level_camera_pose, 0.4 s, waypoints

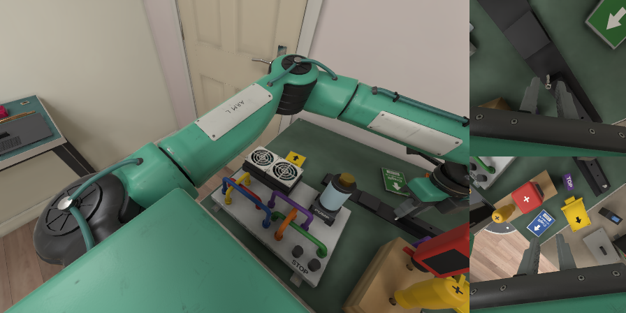R 388 189 35, 0 100 0, 95 1 31, 25. L 446 423 212, 0 100 0, 100 0 6, 25. Base. Camera 473, 0 71 70, 100 0 0
R597547259500600500595501531025 L611606303500600500600500506025 B500500500

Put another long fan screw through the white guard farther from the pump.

L612606303500600500600500506000
